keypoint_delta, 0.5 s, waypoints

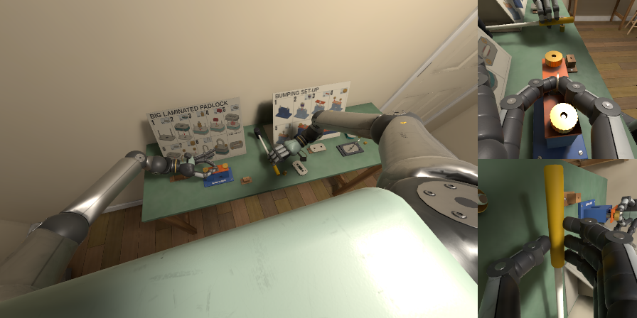R 173 688 405, -77 51 -38, -50 -86 -12, 12, tips 0 -16 145, 23 15 145, 0 14 146, -23 13 147. L -117 646 344, 95 30 10, 10 3 -99, 0, tips 0 8 144, 23 -87 141, 0 -6 146, -23 -86 142. Base. Head -16 58. Camera 1600, 0 85 52, 100 0 0

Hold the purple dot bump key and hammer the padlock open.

R456484482558556531559586528t500522489i500490497m500486493r500490496 L499500500501500501501500501t500480489i500498498m500530480r500500500 B500500500 E501500
